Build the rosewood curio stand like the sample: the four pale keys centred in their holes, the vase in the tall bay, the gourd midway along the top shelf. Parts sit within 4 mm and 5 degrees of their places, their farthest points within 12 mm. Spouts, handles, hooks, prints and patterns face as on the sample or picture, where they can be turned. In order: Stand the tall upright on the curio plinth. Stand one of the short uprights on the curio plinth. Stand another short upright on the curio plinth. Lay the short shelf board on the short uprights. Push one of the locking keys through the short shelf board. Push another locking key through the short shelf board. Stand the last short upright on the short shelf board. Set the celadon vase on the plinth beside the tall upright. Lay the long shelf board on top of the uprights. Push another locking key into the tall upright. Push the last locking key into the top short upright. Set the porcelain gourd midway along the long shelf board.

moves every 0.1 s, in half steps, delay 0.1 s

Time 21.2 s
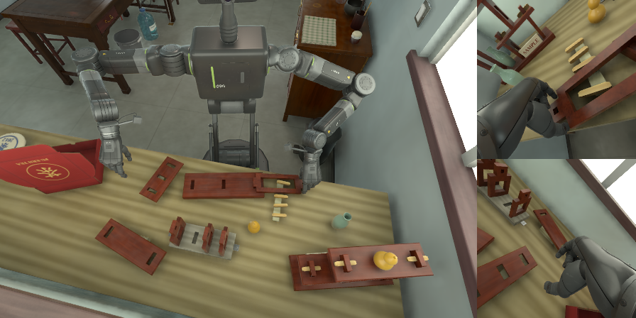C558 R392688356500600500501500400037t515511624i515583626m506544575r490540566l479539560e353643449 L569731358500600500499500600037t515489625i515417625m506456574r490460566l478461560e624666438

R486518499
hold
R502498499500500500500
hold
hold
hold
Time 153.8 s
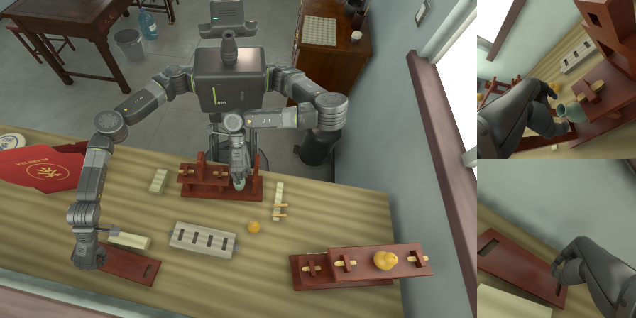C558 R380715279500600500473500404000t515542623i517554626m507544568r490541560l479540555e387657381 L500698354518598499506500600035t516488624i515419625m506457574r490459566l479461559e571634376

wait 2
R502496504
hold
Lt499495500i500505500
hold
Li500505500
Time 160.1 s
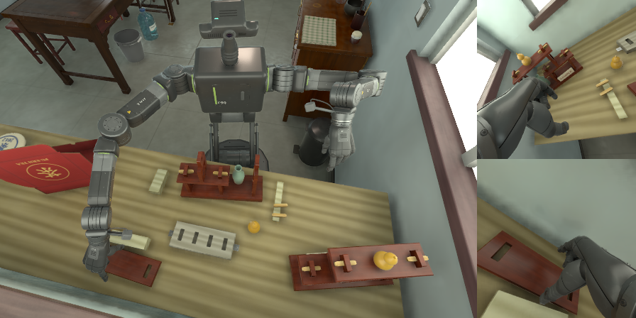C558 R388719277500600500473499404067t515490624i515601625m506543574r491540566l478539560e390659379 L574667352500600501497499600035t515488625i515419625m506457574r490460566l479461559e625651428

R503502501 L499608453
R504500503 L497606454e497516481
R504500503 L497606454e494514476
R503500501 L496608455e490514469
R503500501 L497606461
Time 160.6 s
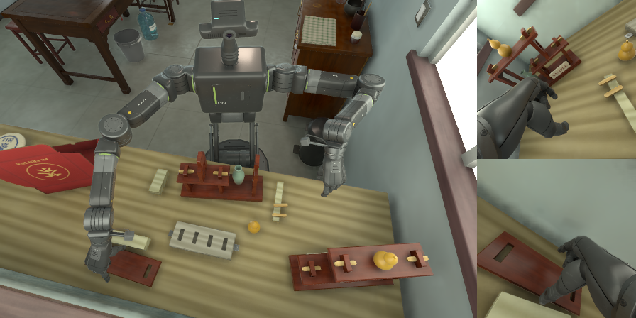C558 R389720277500600499473499404067t515490624i515601625m506543574r491540566l478539560e391660378 L576696339500600501497499600035t515488625i515419625m506457574r490460566l479461559e625656424

L496590472
R502500504 L499568485
L497536495
hold
L498498501
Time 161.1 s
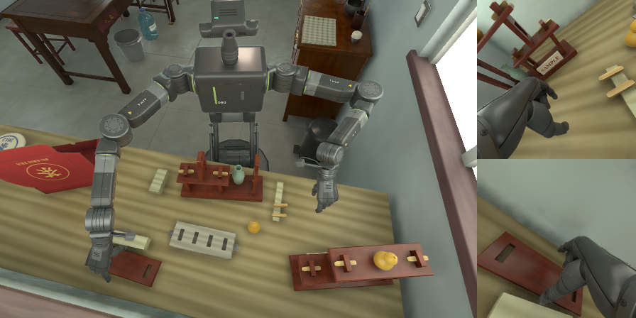C558 R390721276500600500473499404067t515490624i515601625m506543574r491540566l478539560e391660378 L575717332500600501497499600035t515488625i515419625m506457574r490460566l479461559e623660419

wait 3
R501498502
R499498503 L498496501
L496496502
hold
R498498501
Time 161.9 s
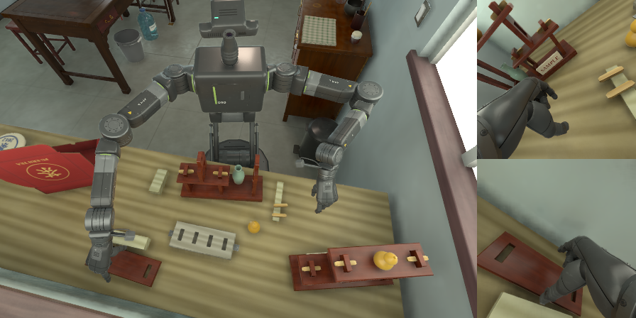C558 R389721277500600500473499404067t515490624i515601625m506543574r491540566l478539560e391660378 L575717332500600500497500600035t515488625i515419625m506457574r490460566l479461559e623660419

hold
hold
L489472506
L476444511499500498500
L460414515
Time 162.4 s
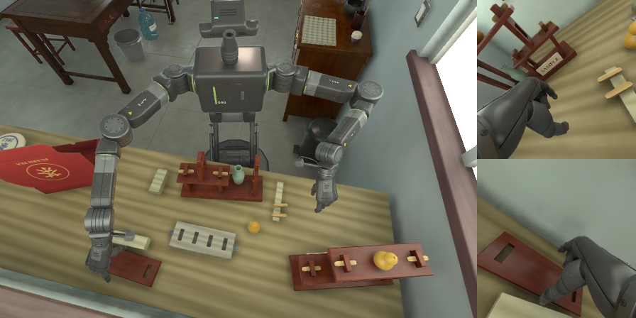C558 R389721276500600500473499404067t515490624i515601625m506543574r491540566l478539560e391660378 L574714332500600500497500600035t515488625i515419625m506457574r490460566l479461559e623660419

L451402520501502497500
R499498503 L450392521501502497500e486458474
L451390522500502496500
L451390522
L450390521501502497500
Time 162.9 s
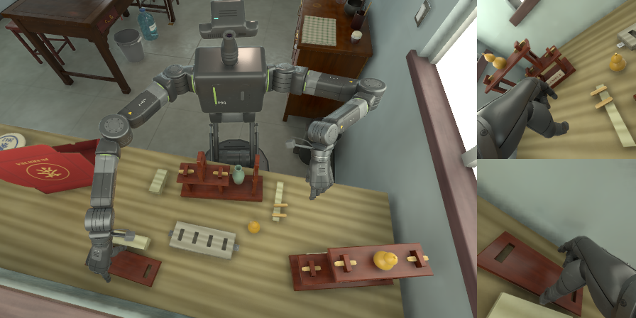C558 R389721276500600500473500404067t515490624i515601625m506543574r491540566l478539560e391660378 L563689337503600499498501600035t515488625i515419625m506457574r490460566l479461559e620652415

L446394523501502497500
L440398524500504496500e464442463
L428408530500504496500
L416422534502504495500
L405440538501502493500
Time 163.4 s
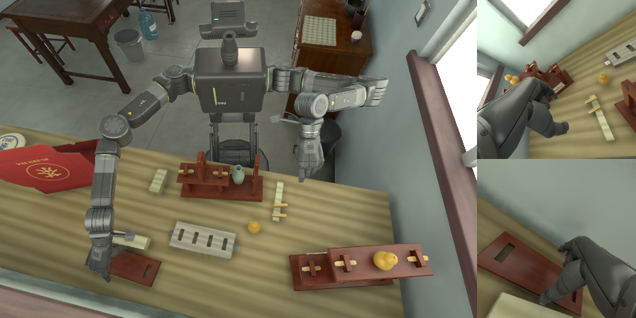C558 R389721276500600500473499404067t515490624i515601625m506543574r491540566l478539560e391660378 L548665343506600499500501600035t515488625i515419625m506457574r490460566l479461559e613640406

L397458540501504493500
L390476544499504494500e424442453
L388488545499504494500
L388498545499504494500
L388508545501504493500
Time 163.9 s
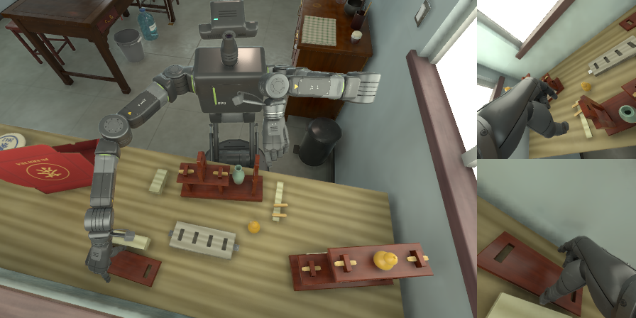C558 R389721276500600499473499404067t515490624i515601625m506543574r491540566l478539560e391660378 L522658352512599499503501600035t515488625i515419625m506457574r490460566l479461559e596625394

L395526541501504493500
L405546538500504496500e405480463
L433574527501504497500
L464598517
L488614507500500500500
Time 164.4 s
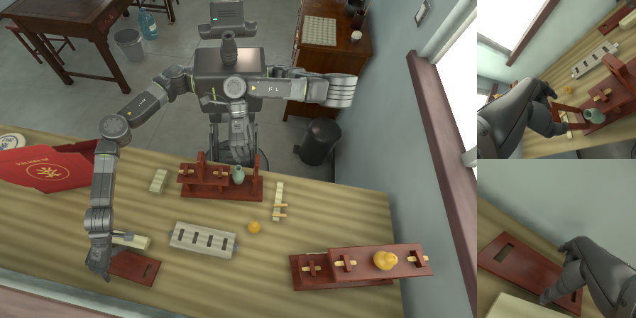C558 R389721276500600499473499404067t515490624i515601625m506543574r491540566l478539560e391660378 L499669361517598499506500600035t515488625i515419625m506457574r490460566l479461559e573619384

L499612503
L501592502e491540475
L502568504e491528484
L502536504
L502514504
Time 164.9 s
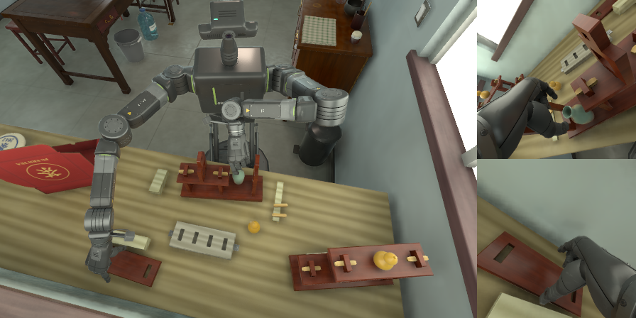C558 R389721276500600500473499404067t515490624i515601625m506543574r491540566l478539560e391660378 L498692361517598499506500600035t515488625i515419625m506457574r490460566l479461559e569629377

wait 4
L504498503
hold
hold
L503498501
hold
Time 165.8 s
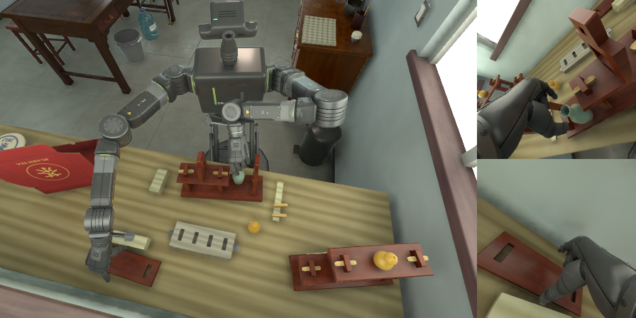C558 R389721276500600500473499404067t515490624i515601625m506543574r491540566l478539560e391660378 L499693361517599498506501600035t515488625i515419625m506457574r490460566l479461559e569630377

hold
L504516503
L504532503500502500500
L502538504
L502530504
L502518504500500500500
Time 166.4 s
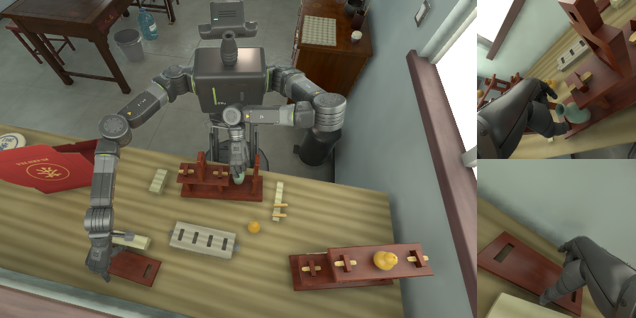C558 R389721276500600500473499404067t515490624i515601625m506543574r491540566l478539560e391660378 L499699361517599499507500600035t515488625i515419625m506457574r490460566l479461559e569633376

hold
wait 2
Lt500495500i500505500
hold
Li500505500
Lt500496500i500505500
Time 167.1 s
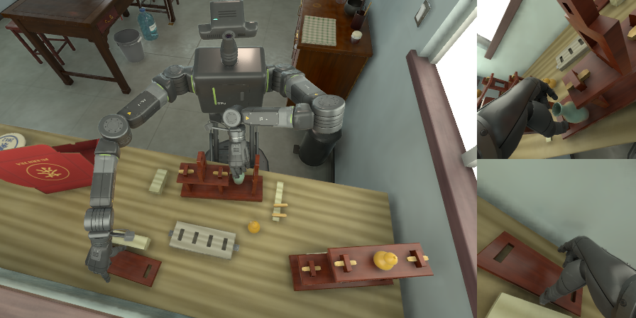C558 R389721276500600499473499404067t515490624i515601625m506543574r491540566l478539560e391660378 L499700361517598499507500600030t515484625i515422625m506457574r490460566l479461559e569635375

Lt500496500
Lt500496500i500504500
Lt500495500i500504500
Lt500495500
Lt500495500i500504500
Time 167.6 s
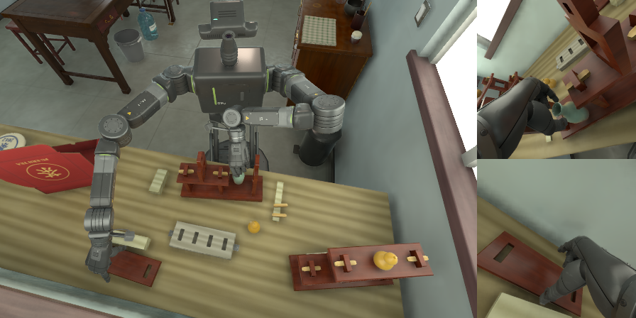C558 R389721276500600500473499404067t515490624i515601625m506543574r491540566l478539560e391660378 L499700361517599499507500600022t515479625i516428625m506457574r490460566l479461559e569635375

Lt499495500i499504500
Lt499495500
Lt500495500i500504500
Lt500495500i500505500
Lt500495499
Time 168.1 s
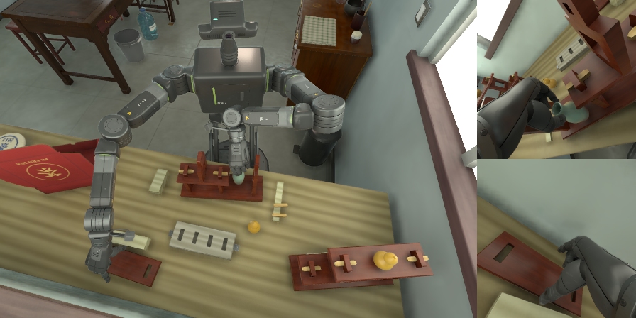C558 R389721276500600500473499404067t515490624i515601625m506543574r491540566l478539560e391660378 L499700361517599499507500600012t515472625i515433625m506457574r490460566l479461559e569635375

Lt500494499i500505500
Lt500496499i500503499
Lt501493498i501507498m500500498r500500498l500500499
Lt501489496i502511496m500500497r500500497l500500497
L502494499
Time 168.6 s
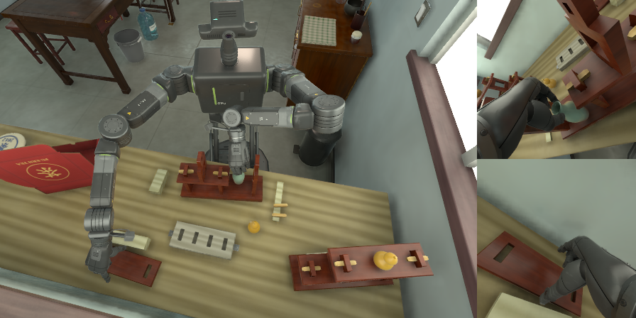C558 R389721276500600500473499404067t515490624i515601625m506543574r491540566l478539560e391660378 L499700361517598499507500600007t515469625i515436625m506457574r490460566l479461559e569635375

L502490495t501489497i502511497m500500497r500500497
L503488489m500500497r500500497l501499498
L505492484m500500497l501499498
L506494481m500500497r500500497l501499498
L505498479m500500497r500500497l500500498
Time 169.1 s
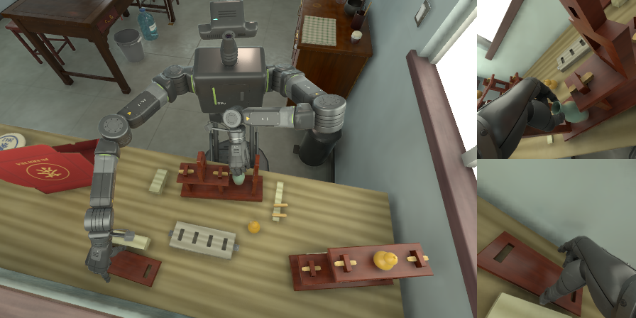C558 R389721276500600499473499404067t515490624i515601625m506543574r491540566l478539560e391660378 L499699359517598499507500600006t515468624i516437625m507456569r490460561l479460555e570634375

L504500482
L504506486m500500497r500499497l500500498
L503506494
L502504499
Lm500499498r499499499l500499499
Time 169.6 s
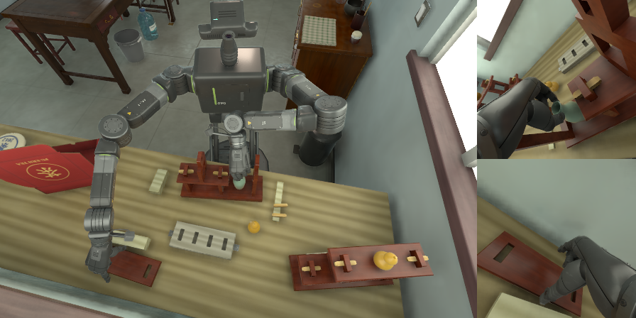C558 R389721276500600500473499404067t515490624i515601625m506543574r491540566l478539560e391660378 L500700355517598499507500600006t515468624i516437625m507456565r491459558l479460552e571636375

hold
hold
Lt501494499i501505499
Lt501500500i500501500m500501501r501500500l500501500
Lt500501500i500499500
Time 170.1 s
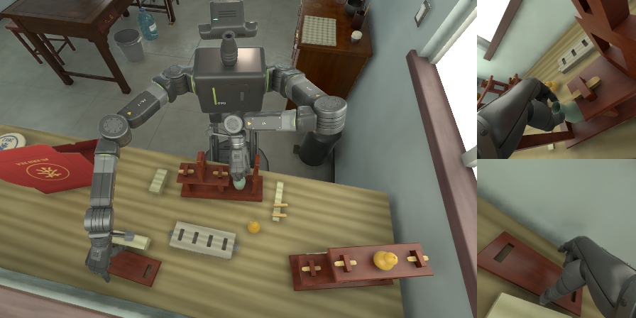C558 R389721276500600500473499404067t515490624i515601625m506543574r491540566l478539560e391660378 L500700355517599499507500600007t515468624i516437625m507455563r490459557l478459552e571636375

Lt500502500i500498500
Lt500502500i500498500
Lt500502500i500497500
Lt500509500i500492500m500500504r499501504l501501502
Lt500514500i500487500m500500506l501501505
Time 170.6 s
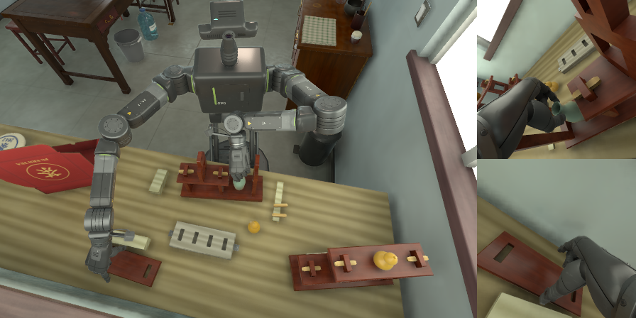C558 R389721276500600500473499404067t515490624i515601625m506543574r491540566l478539560e391660378 L500700355517599499507500600011t515471625i516434626m507456564r491459557l478460552e571636375

Lt500515500i500487500m500500506
Li499492500m500500506r500500505
Ll500500502
Lm500500503r500500504l500500502
hold
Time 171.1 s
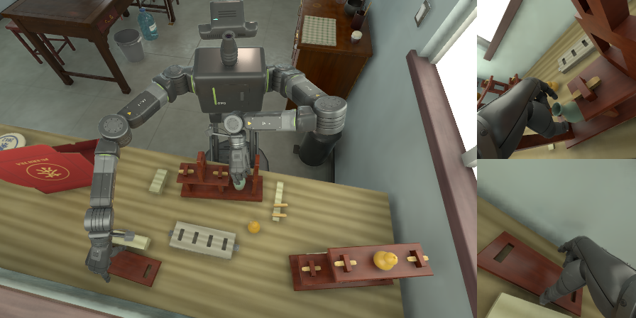C558 R389721276500600500473499404067t515490624i515601625m506543574r491540566l478539560e391660378 L500700355517599499507500600034t515487625i515419626m507457572r490460563l479461556e571636375

Ll500500502
Lr500500501
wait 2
R503502501 L504476503
R504510500 L503450505e505470513
R504518500 L503424526e503452521
R501520502 L500414550
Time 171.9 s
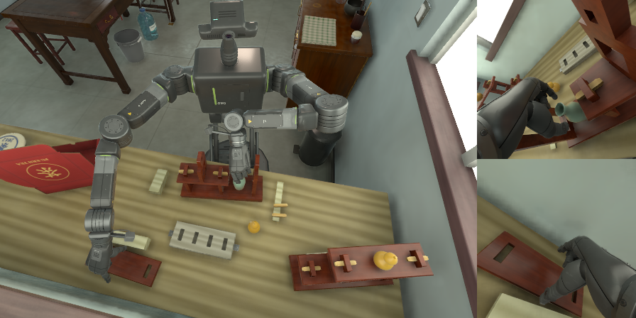C558 R389722276500600500473500404067t515490624i515601625m506543574r491540566l478539560e391661378 L500696355517599499507500600035t515488625i515419626m507457574r490460566l479461559e571634376

R502524504 L499412573
R502522504 L501416586
R504520503 L503422594e491438534
R503514501 L508426594e496420552
R502508499 L526428589e517426561
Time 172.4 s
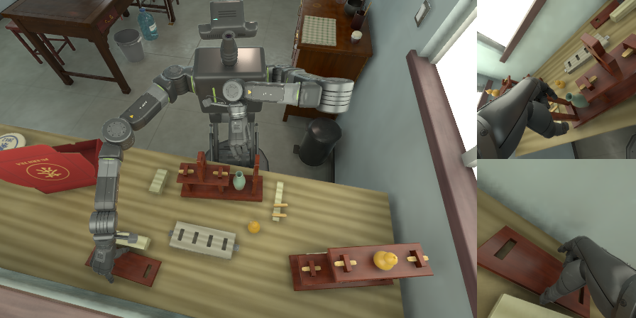C558 R389728276500600500473500404067t515490624i515601625m506543574r491540566l478539560e392664377 L499678369517599498507501600035t515488625i515419626m507457574r490460566l479461559e571620383

R500502500 L548434579501498502500e546452559
R501502497 L579446553501496506500e586492553
R502500495t500502500 L601462522502496508500e615526551
R501500493 L615478494502494508500e631554552
R499498494t501502501 L617490477501494506500e630572554
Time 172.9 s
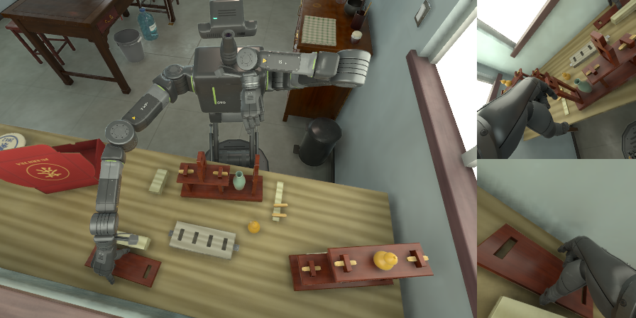C558 R389730275500600500473500404068t515489623i515601625m506543574r491540566l478539560e395666376 L512662387514599498505501600035t515488625i515419626m507457574r490460566l479461559e585611397

R498494496t501502501 L616496471501496506500e620584562
R500490500 L615498469501496506500e612590571
R501490506 L615498469499496507500e593590579
R503492510 L614500467499494507500e580588584
R502496512t499500500 L613502466499496507500
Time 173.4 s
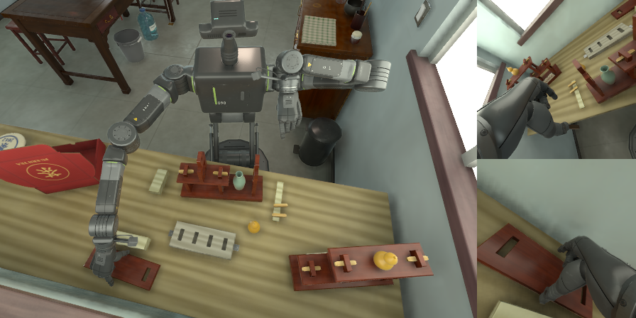C558 R389729274500600500473500404066t515491624i515601625m506543574r491540566l478539560e396666375 L538661381508600500502500600035t515488625i515419626m507457574r490460566l479461559e614632414

R501496511 L611506462499496507500
L605518454500496504500
Rt500499500 L594532447500496504500
L576552438499496503500
L554568432
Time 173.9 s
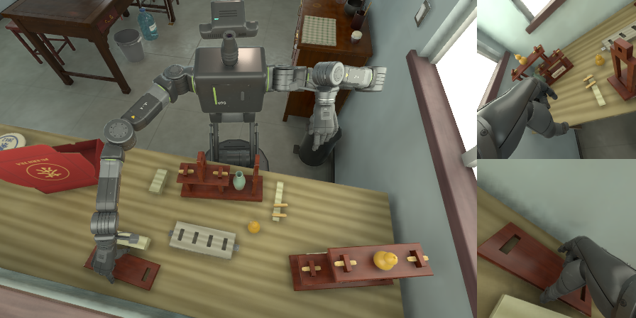C558 R389729276499600499473499404066t515491624i515601625m506543574r491540566l478539560e393665377 L567665369501600500498500600035t515488625i515419626m507457574r490460566l479461559e626650432

L531582428498498501500
L514588429
L503590430
L496592429
L496592429
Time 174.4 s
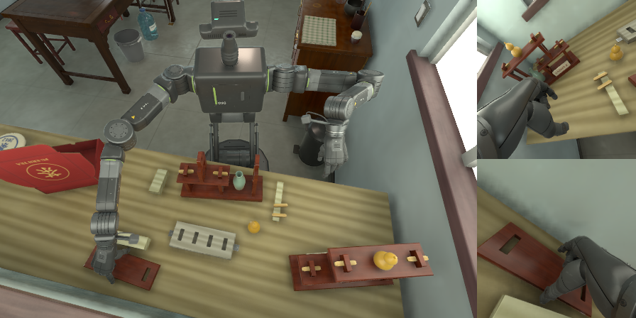C558 R389729276500600499473499404066t515491624i515601625m506543574r491540566l478539560e393665377 L576684352500600501496499600035t515488625i515419626m507457574r490460566l479461559e627656432

L495594432
L495596437e486510453
L493594442
L495580457
L494562476
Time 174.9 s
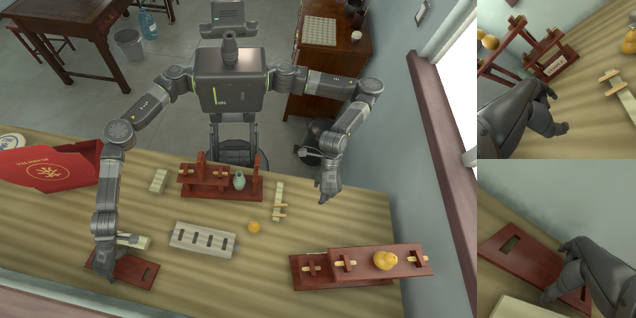C558 R389729276500600499473499404066t515491624i515601625m506543574r491540566l478539560e393664377 L576708335501600501496499600035t515488625i515419626m507457574r490460566l479461559e624659422

L494532489
L495512498
hold
hold
hold
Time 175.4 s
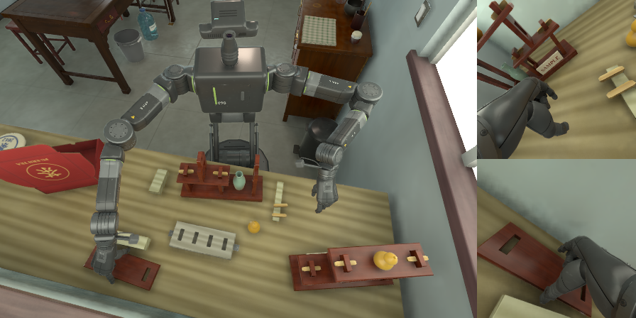C558 R389729276500600499473499404066t515491624i515601625m506543574r491540566l478539560e393664377 L575717332500600500496500600035t515488625i515419626m507457574r490460566l479461559e623662419

hold
L498496501
L496496500
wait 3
Lt500497500i500503500
R500500504 Lt500492500i500508500
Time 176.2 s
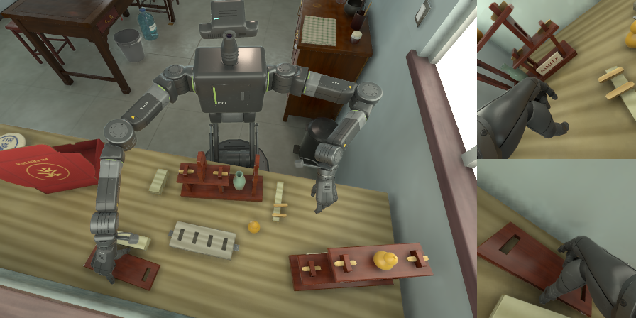C558 R389729276500600500473499404066t515491624i515601625m506543574r491540566l478539560e393664377 L575716332500600500496500600035t515488625i515419626m507457574r490460566l479461559e623661419

R500504504500502500500 Lt500488500i500512500
R500506504 Lt500489500i500513500
R500506504500502500500 Lt500490500i500506500
R500506504 Lt500497500i500505500
R499506503 Lt500496500
